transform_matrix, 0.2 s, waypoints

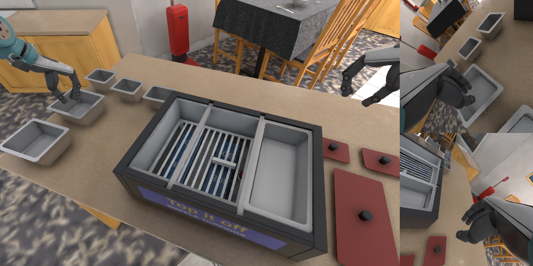R 518 -350 186, 0 0 -100, 82 58 0, 27, tips 15 26 125, 21 68 125, 4 67 125. L 645 408 75, -20 11 -97, -86 45 22, 16, tips 15 -32 124, 21 -63 126, 4 -62 126. Base. Head 0 50. Camera 183 0 456, 64 0 -77, 0 -100 0
right matrix: -0.577 0.817 0.004 0.518 0.817 0.577 -0.002 -0.350 -0.004 0.002 -1.000 0.186; gripper: 0.027; thumb: 0.015 0.026 0.125; index: 0.021 0.068 0.125; middle: 0.004 0.067 0.125
left matrix: -0.465 -0.863 -0.198 0.645 -0.885 0.453 0.107 0.408 -0.002 0.225 -0.974 0.075; gripper: 0.016; thumb: 0.015 -0.032 0.124; index: 0.021 -0.063 0.126; middle: 0.004 -0.062 0.126
base: 0.000 0.000 0.000
head: 0.002 0.874

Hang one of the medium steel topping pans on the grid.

right gripper: 0.026; thumb: 0.015 0.026 0.124; middle: 0.005 0.068 0.125
left matrix: -0.465 -0.863 -0.199 0.645 -0.885 0.453 0.107 0.408 -0.002 0.226 -0.974 0.061
head: 0.004 0.873
